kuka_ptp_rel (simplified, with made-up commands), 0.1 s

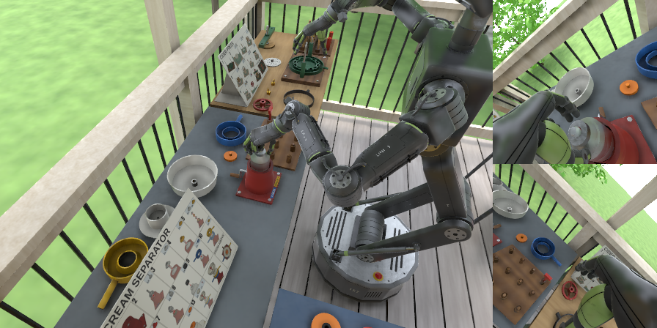R joints 105 55 -89 117 77 -73 50, 478 -177 391, -1 0 -100, 96 26 -1, 96, tips 15 -12 123, 21 106 124, 4 106 125, -13 107 122, -28 104 102. L joints 50 48 -59 109 28 -85 71, 527 247 194, 5 2 -100, -94 -33 -5, 52, tips 15 -12 124, 24 -79 125, 6 -79 125, -10 -41 60, -22 -41 54. Torso joints 450. Base. Camera 248 1006 964, 28 -64 -72, -92 -39 -1

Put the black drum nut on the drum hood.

L: PTP_REL {A1 0.58, A2 0.11, A3 0.37, A4 0.46, A5 0.65, A6 -0.79, A7 -0.28}
L: GRIP(50.8)
L: SET_ring({ring_x 0.1, ring_y 1.3, ring_z 2.1})
L: SET_little({little_x 0.2, little_y 0.3, little_z 2.2})
